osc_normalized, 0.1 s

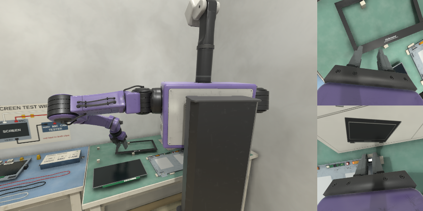R 419 -15 21, 39 13 -91, 32 -95 0, 17. L 364 400 75, 39 -16 -91, -37 -93 0, 44. Base. Camera -531 214 538, 98 -6 -21, -6 -100 1

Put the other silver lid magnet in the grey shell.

[-0.005, -0.003, 0.016, 0.000, 0.000, 0.000, 0.63, 0.000, 0.000, 0.000, 0.000, 0.000, 0.000, 0.06, 0.000, 0.000, 0.000]
